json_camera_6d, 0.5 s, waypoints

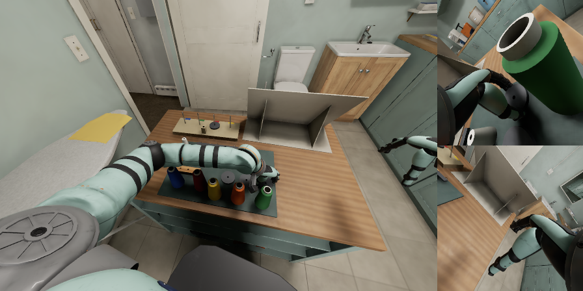R 440 48 365, 5 66 75, 21 -74 64, 81, tips 13 -10 103, 18 89 104, 3 90 105. L 187 148 579, 5 67 74, -97 21 -13, 51, tips 13 -8 105, 18 -71 105, 4 -72 105. Base. Camera 558, -5 -67 -74
{"right": {"position": [0.440, 0.048, 0.365], "rotation": [-0.976, -0.125, 0.177, 0.211, -0.737, 0.643], "gripper": 0.081, "thumb": [0.013, -0.010, 0.103], "index": [0.018, 0.089, 0.104], "middle": [0.003, 0.090, 0.105]}, "left": {"position": [0.187, 0.148, 0.579], "rotation": [0.243, 0.712, -0.659, -0.969, 0.214, -0.125], "gripper": 0.051, "thumb": [0.013, -0.008, 0.105], "index": [0.018, -0.071, 0.105], "middle": [0.004, -0.072, 0.105]}, "base": [0.000, 0.000, 0.000]}

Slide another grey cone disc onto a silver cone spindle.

{"right": {"position": [0.440, 0.048, 0.365], "rotation": [-0.976, -0.124, 0.178, 0.211, -0.737, 0.643], "gripper": 0.081, "thumb": [0.013, -0.010, 0.103], "index": [0.018, 0.089, 0.104], "middle": [0.003, 0.090, 0.105]}, "left": {"position": [0.154, 0.078, 0.550], "rotation": [0.331, 0.690, -0.643, -0.942, 0.280, -0.185], "gripper": 0.035, "thumb": [0.013, -0.019, 0.104], "index": [0.018, -0.063, 0.105], "middle": [0.004, -0.069, 0.105]}, "base": [0.000, 0.000, 0.000]}
